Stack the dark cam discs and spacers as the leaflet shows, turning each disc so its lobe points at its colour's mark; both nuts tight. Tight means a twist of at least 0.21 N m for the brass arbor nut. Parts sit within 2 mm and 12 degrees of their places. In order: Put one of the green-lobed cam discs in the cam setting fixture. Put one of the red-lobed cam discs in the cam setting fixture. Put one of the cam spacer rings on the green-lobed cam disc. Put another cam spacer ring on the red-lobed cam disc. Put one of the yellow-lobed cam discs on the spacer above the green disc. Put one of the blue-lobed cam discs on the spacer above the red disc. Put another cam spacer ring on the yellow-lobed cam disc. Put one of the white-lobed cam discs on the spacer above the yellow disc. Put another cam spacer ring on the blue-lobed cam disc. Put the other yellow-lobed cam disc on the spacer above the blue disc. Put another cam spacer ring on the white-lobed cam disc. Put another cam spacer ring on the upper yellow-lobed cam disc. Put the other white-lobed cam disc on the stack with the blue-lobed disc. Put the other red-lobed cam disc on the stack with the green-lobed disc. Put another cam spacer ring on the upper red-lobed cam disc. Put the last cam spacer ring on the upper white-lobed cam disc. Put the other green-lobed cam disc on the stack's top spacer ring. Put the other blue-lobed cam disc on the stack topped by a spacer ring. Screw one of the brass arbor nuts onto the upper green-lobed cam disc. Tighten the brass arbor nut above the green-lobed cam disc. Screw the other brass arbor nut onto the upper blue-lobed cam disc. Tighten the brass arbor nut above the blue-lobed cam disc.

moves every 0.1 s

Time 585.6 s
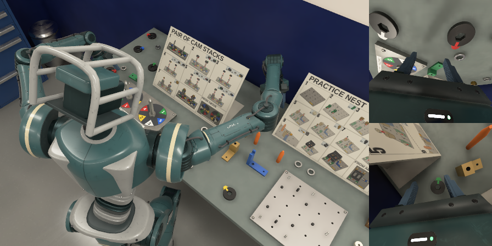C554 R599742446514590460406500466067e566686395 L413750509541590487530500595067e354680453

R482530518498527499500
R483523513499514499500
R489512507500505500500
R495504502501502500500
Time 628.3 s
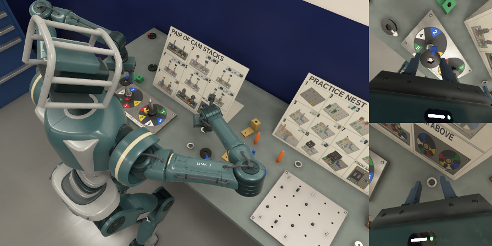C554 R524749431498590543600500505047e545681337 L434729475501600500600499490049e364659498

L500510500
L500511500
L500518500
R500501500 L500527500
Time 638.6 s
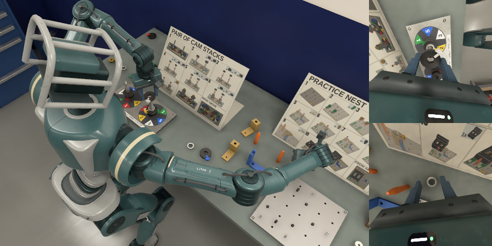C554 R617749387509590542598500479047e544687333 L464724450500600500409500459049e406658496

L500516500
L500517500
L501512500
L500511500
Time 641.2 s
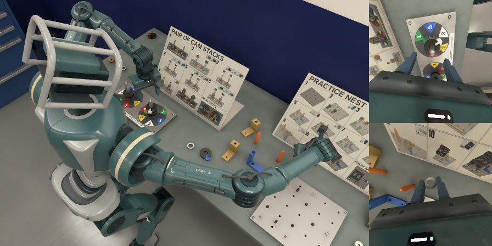C554 R614738388508590543598500482029e543684330 L462726455501600500414500450067e402659498

R465448514500492501500 L483465544500469500500e455488504
R456456517500490501500 L481474549500463500500e455494504
R449465519500488501500 L481482550500460500500e459498502
R444473521500486500500 L482487547500459501500e465501501
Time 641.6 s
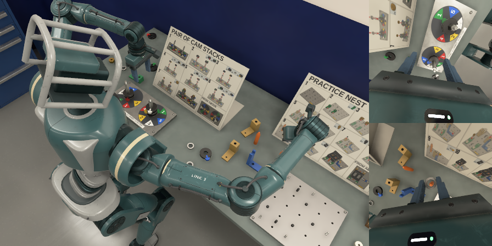C554 R597719395502590543600500495029e540679322 L454714474501600500449500414067e383656499

R442479523500484501500 L482491545500459501500e471502500
R440484524500483501500 L483494543500459500500e474502499
R439488524500481501500 L484496542501459500500
R438491524500480501500 L484497541501459501500
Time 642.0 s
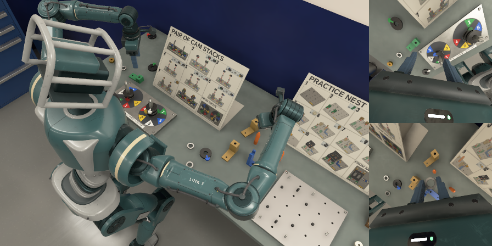C554 R572712405492590543598500519029e539678319 L447711492501600500506500400067e372657499

R438494525500480501500 L485497540500459501500
R437497525500479501500 L485498540500459500500e486502498
R437499524501478501500 L484499540501459500500e486501497
R437500524501478501500 L484499541501459500500e490502498
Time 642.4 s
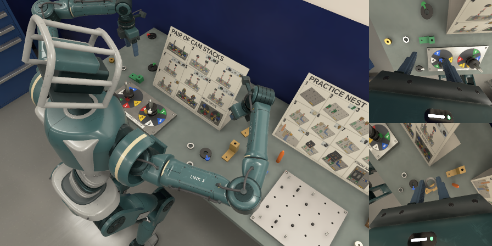C554 R547709415480590538588500547029e540676323 L440710509500600500561499421067e366659499

R438501525500479501500 L484500542500459500500e493503499
R438502525500479501500 L484501544500459500500
R438503524500479501500e507485534 L482501546501459500500
R438504524500479501500e506483540 L481501548501459500500
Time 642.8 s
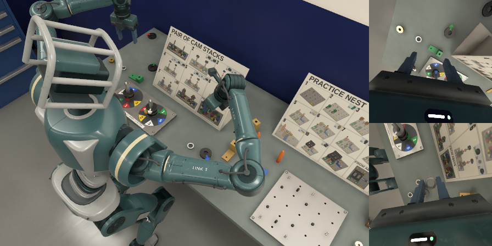C554 R521710425469590531570500571029e543672335 L433711527500600500595500469067e364660498

R438505524500480501500e505485544 L480502553500460500500
R438507524501481501500e502488550 L478503558500463500500
R438507524501482501500e499489553 L477503559501469501500
R438508524500483501500e495489557 L478502556501477501500
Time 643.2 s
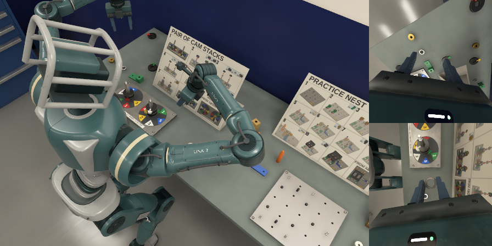C554 R495713436462590521548500588029e544665355 L423711550500600499597500522067e368661500

R438508524500485501500 L482502547501486500500
R439509525501486501500 L488501534501493500500
R439510525501488501500 L493500520
R439511524501490501500e475495559 L498500508
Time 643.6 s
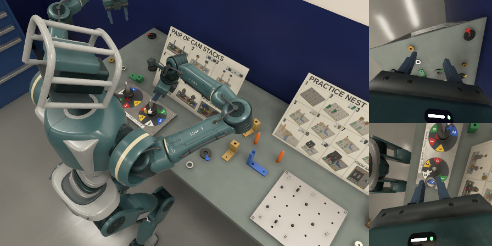C554 R470716446459590512529500596029e538663380 L417712565500600500593500537067e378664502

R440512524501493501500e470496556 L500500502
R443513523501495500500e467499552
R453512519500497501500e470501541
R466509514
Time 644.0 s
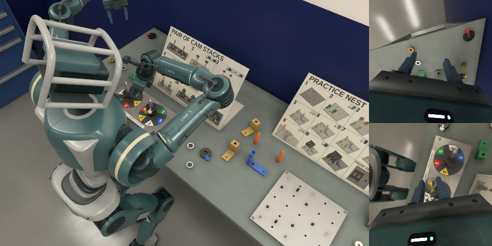C554 R447722455458590509520500598029e525661401 L417712566500600500593500536067e378664502

R481506509501500501500
R492503504
hold
hold
hold
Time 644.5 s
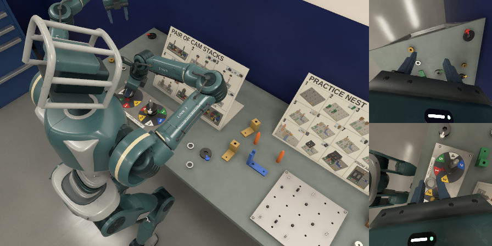C554 R442723457457590509520499598029e522662405 L417712566500600500593500536067e378664502

B498503494
B496507485
B493513473
B490519462
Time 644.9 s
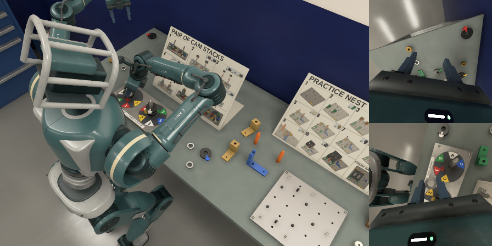C554 R442723456458590511524499597029e520662401 L422712566500600500595500532067e380664504

B488524451
B486528442
B484532435
B483535429
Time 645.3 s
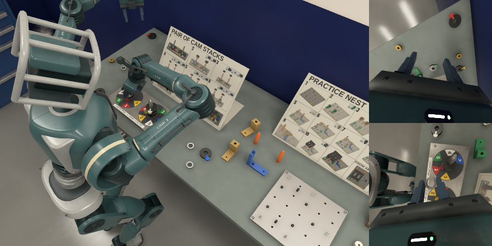C554 R441723455460590518540499592029e510662388 L439712567500600500599500516067e388664512

B482538424
B481539421
B481540420
B481539421
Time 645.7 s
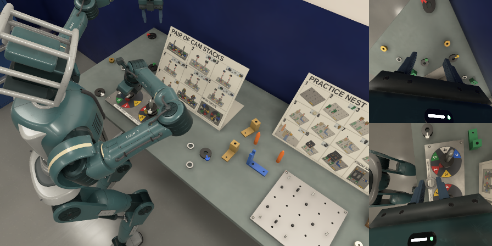C554 R440723453465590526559499581029e492662373 L463712563500600500600500494067e401664521

B482538423
B483536427
B484533432
B485529439
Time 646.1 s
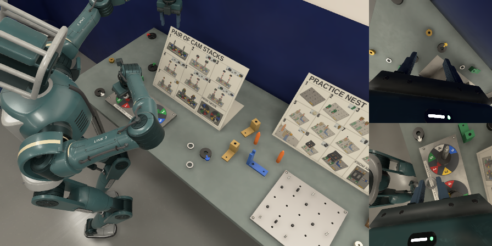C554 R439723452472590533575499566029e472662362 L485712554500600500596500473067e415664527

B487525448
B490521458
B492516468
B495510479
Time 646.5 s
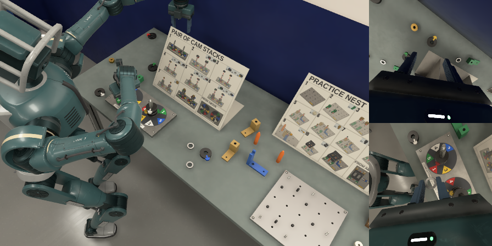C554 R438723452476590537583499556029e459662358 L497712547500600500592500460067e424664528

hold
hold
hold
hold
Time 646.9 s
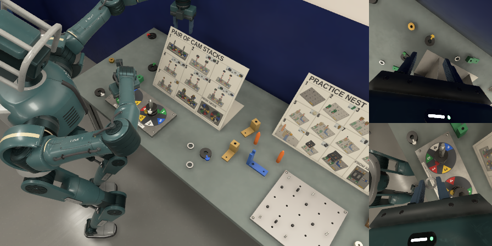C554 R438723451477590537584499555029e458662358 L498712545500600500591500459067e425664528

hold
R498497508 L497495502
R497494517 L493491505
R496493528 L485495511
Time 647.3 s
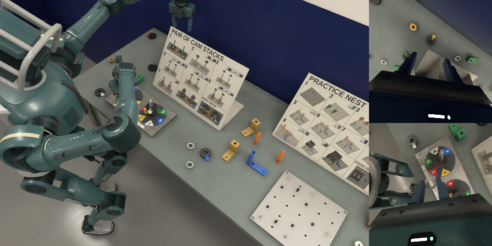C554 R437722456477590537584499555029e458661361 L496710547500600501591500459067e424664529

R496494536 L478505517
R497498542 L473519523
R498502541 L471531525
R499503532 L476539521
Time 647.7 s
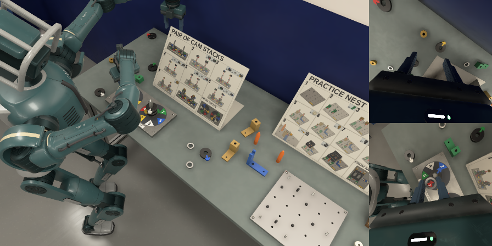C554 R436721472476590536584500555029e456663377 L485719556500600500591500459067e413667538

R499502521 L485542515
R500501510 L496542507
L506541500
L518540491
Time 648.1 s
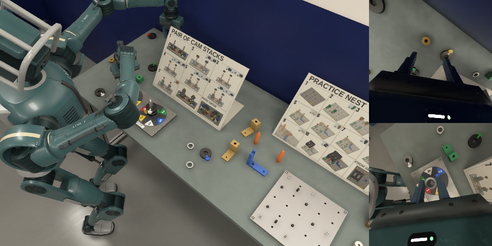C554 R436722476477590537584499555029e455664382 L484736558500600500591500459067e411674541

L527538483
L530532477
L528525474
L519516477
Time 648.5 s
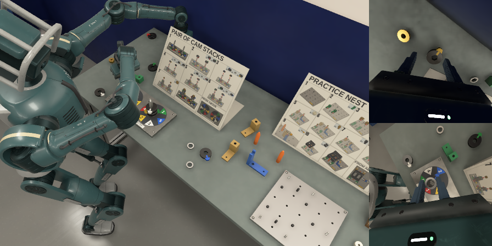C554 R436722476477590537584499555029e455664382 L496749549499600500591501459067e423680535

L509509483
L502503492
hold
hold
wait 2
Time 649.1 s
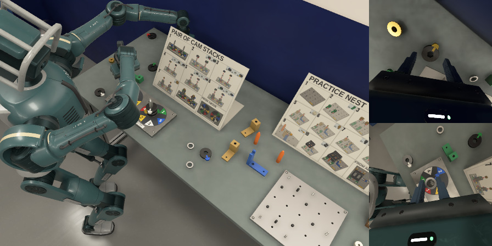C554 R436722476477590537584499555029e455664382 L497750546500600501591500459067e425680533

R501509500
R502518500499500500500
R501519500
R500514500
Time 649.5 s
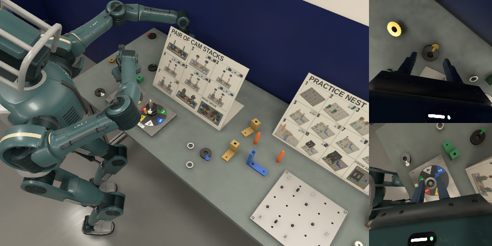C554 R437727476477590536584500555029e455666383 L497750546500600500591500459067e425680533

R500514500
R500518500 L500502499
R500526500 L500511500
R499531500e501510504 L500520500
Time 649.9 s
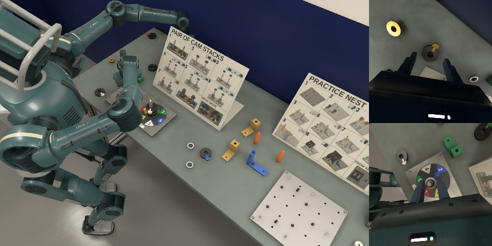C554 R437735476477590536584500555029e456670383 L497752546500600501591500459067e425681533

R500526500 L500520500
R500516500 L500515500499500500472
R500507500
L500502500
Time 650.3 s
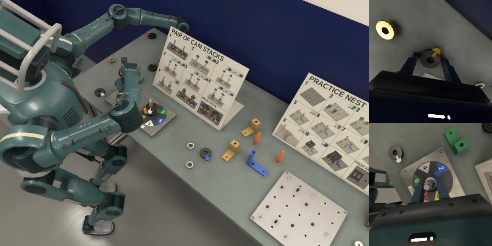C554 R437743476477590536584500555029e456673385 L497758546500600500591500459056e426684533

hold
hold
hold
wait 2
R500500500500500500513
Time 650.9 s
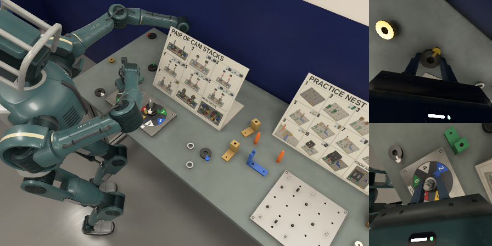C554 R437743476477590536584500555029e456673385 L497758546500600500591500459049e426684533

hold
hold
hold
R500494499 L500494500
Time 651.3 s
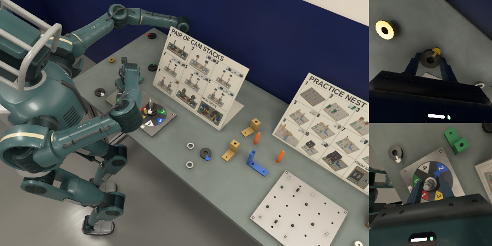C554 R437743476477590536584500555042e456673385 L497758546500600500591500459049e426684533

R500484499500501500500 L500484500
R502470497500503499505 L500470503e496484501
R505459493500506500500 L499458509
R510456486500510500500 L497454518
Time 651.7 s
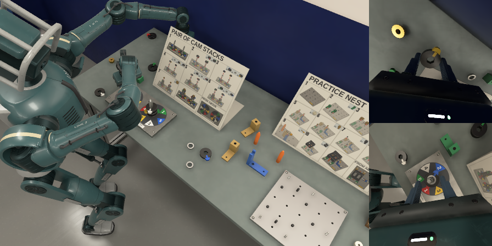C554 R438729474480590538587499549047e456666381 L497745548500600500591500459049e424679533

R515461477500515500500 L493457529
R521470468500520500500 L486464532
R527479459500525500500 L479471527
R532488452500529500500 L473475516501504500500
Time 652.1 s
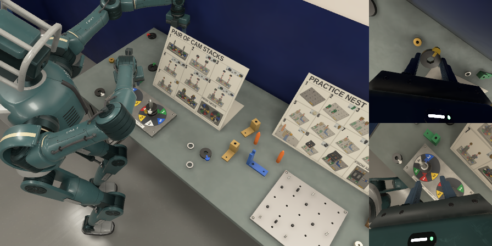C554 R448717460493590543598499520047e454654366 L490731560500600500591500459049e420675536

R534497448500532500500e485472451 L468477504501511500500e464488520
R535504446500533500500 L465478491500520500500
R534508447499532500500 L464479481499530500500
R534512447499528500500 L468481475500536500500
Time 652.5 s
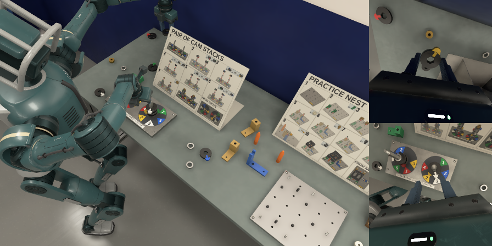C554 R462719437513590542597499474047e448644346 L476722555501600500572499431049e403672544

R534515448499523500500 L472484473500539501500
R534517448500516500500 L476486472500540501500
R534518449500509500500e493513462 L479487472499541501500
R534520449 L480488471500541501500e485500503
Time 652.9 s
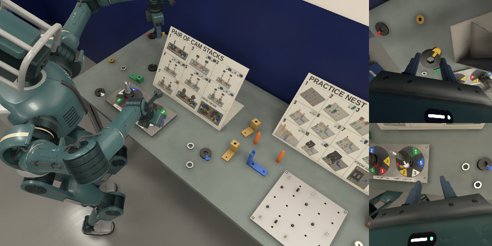C554 R476726415521590539589499455047e444646330 L466716544500600500523500403049e393674548

R534522449499501500500 L481488470500541500500
R532523451e496532463 L481488467500540500500
R530523454e496534467 L481489465499540501500
R524521462 L481489459499538501500
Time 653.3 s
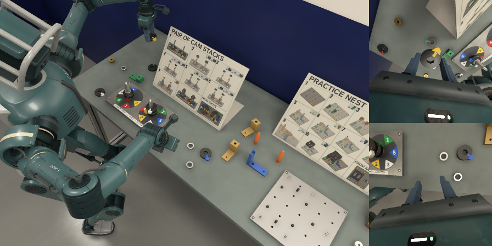C554 R489736395520590538589499455047e442659315 L458711529500600500466500406049e388675549

R517517473 L480488451500534500500
R510510485 L480489444500525500500
L482492439500513501500
L488498437499504501500
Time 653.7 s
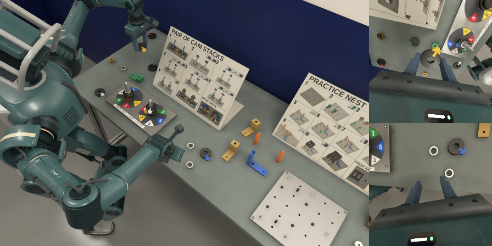C554 R493740389520590538589499455047e441664311 L451707506500600501439501421049e390672548

L494504437e526477488
L502511441e531475484
L510518448
L519526457
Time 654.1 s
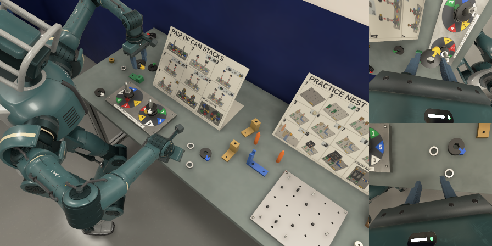C554 R493740389521590538589499455047e441664311 L452713483500600500439500421049e403663542

R500500500 L526532466
L526531476
L521525486
L514515493
